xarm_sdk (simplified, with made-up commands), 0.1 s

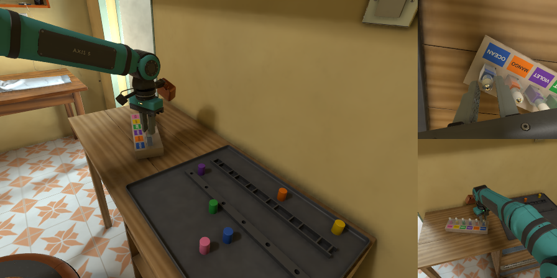R 646 63 871, 0 0 -100, -27 96 0, 24. Camera 289 -605 1278, 60 61 -51, 73 -68 5
arm.set_servo_cartesian([646.1, 63.2, 871.0, -180.0, -0.2, -164.3])
arm.set_gripper_position(185)

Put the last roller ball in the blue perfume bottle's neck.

arm.set_servo_cartesian([646.1, 63.2, 869.5, -180.0, -0.2, -164.3])
arm.set_gripper_position(223)
